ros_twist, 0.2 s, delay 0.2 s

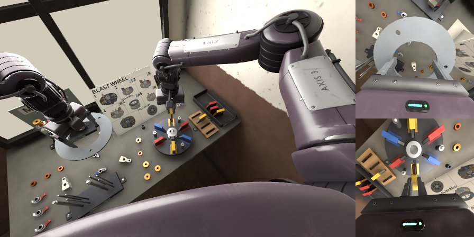R 531 -69 948, 0 0 -100, 9 100 0, 13. L 457 280 990, 0 0 -100, 81 -59 0, 96. Base. Camera 128 -12 1477, 55 -12 -83, -21 -98 0

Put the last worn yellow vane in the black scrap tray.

right_twist: {linear: {x: -0.015, y: -0.267, z: 0.013}, angular: {x: 0.01, y: 0.03, z: 1.71}}
right_gripper: {position: 0.000}
left_twist: {linear: {x: 0.001, y: -0.004, z: 0.001}, angular: {x: 0.00, y: 0.00, z: 0.00}}
left_gripper: {position: 0.110}
cmd_vel: {linear: {x: 0.000, y: 0.000}, angular: {z: 0.00}}
